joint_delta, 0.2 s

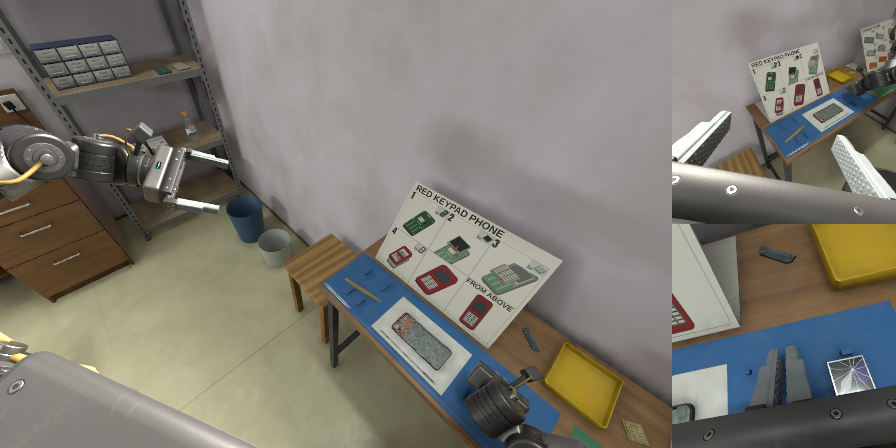R joints 41 35 -111 101 55 -85 -102, 464 -284 24, 60 -35 -72, -51 -86 0, 7. L joints 20 82 -14 103 -43 40 -135, 498 415 424, 43 -82 -38, -90 -35 -26, 110. Torso joints 838. Camera 128 26 775, 68 23 -70, 32 -95 0

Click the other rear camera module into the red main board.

R500500501500500500500497
